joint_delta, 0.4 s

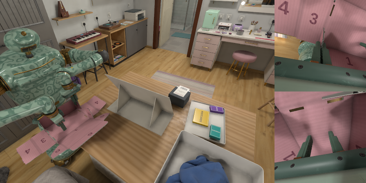R joints 109 37 -100 117 -117 92 -36, 460 -112 17, 0 8 -100, -100 3 0, 43. L joints 113 23 -93 127 119 -105 140, 405 45 66, 17 -2 -99, 5 -100 3, 2. Torso joints 196. Base. Camera 1172 -288 727, -47 63 -62, 81 58 -2

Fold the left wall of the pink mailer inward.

R467495535437546443418488 L516568482531504503521501
